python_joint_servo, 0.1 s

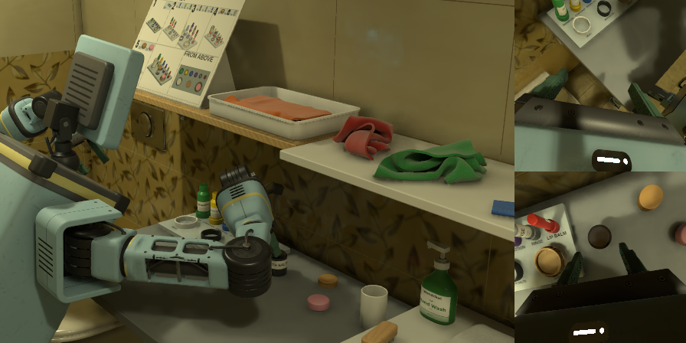R joints 121 55 -72 117 72 -92 61, 556 -262 82, 43 -2 -90, -4 -100 0, 66. L joints 94 83 -15 140 119 -82 8, 354 256 206, 35 -51 -79, -82 -58 0, 110. Torso joints 266. Base. Camera -514 -1551 832, 60 74 -31, 78 -63 0
right.servo_j([2.114, 0.957, -1.258, 2.041, 1.248, -1.611, 1.069])
right.gripper.move(0.066)
left.servo_j([1.646, 1.453, -0.261, 2.437, 2.077, -1.428, 0.134])
left.gripper.move(0.110)
torso.move(0.266)
base.move(0.000, 0.000, 0.000)

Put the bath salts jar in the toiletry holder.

right.servo_j([2.113, 0.962, -1.258, 2.043, 1.247, -1.612, 1.066])
